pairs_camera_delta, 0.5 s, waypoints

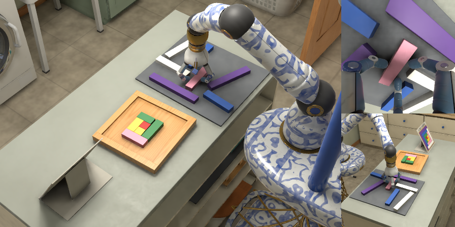R 93 -136 1839, 0 65 76, -82 -43 38, 48, tips 0 -32 133, 28 16 133, -27 16 133. Base. Camera 1315, -1 -66 -75

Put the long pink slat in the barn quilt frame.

position x=+0 y=+0 z=+0 rotation rx=-0.7 ry=+0.5 rz=+0.0 grip=-19 thumb thumb_x=+0 thumb_y=+6 thumb_z=+0 index index_x=-9 index_y=-5 index_z=+0 middle middle_x=+6 middle_y=-3 middle_z=+0 | base forward=+0 left=+0 turn_left=+0.0
